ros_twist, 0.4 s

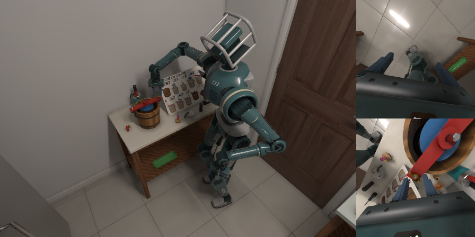R 407 -361 989, 1 0 -100, 95 -32 1, 36. L 159 302 753, 3 -2 -100, 69 -72 4, 110. Base. Camera 500 973 1939, -13 -73 -68, -97 22 -6

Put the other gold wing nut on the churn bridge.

right_twist: {linear: {x: -0.001, y: 0.001, z: 0.116}, angular: {x: 0.00, y: 0.00, z: 0.00}}
right_gripper: {position: 0.036}
left_twist: {linear: {x: 0.000, y: 0.000, z: 0.000}, angular: {x: 0.00, y: 0.00, z: 0.00}}
left_gripper: {position: 0.110}
cmd_vel: {linear: {x: 0.000, y: 0.000}, angular: {z: 0.000}}
